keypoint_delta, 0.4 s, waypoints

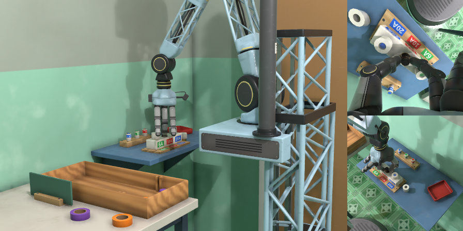R -45 370 1902, -1 100 0, 6 0 -100, 18, tips 0 -21 176, 30 123 159, 0 20 178, -30 124 157. Base. Camera 444, 0 16 99, 100 2 0

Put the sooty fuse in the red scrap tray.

R502453508501500483499500517t500509496i500488509m500484494r500487511 B500500500
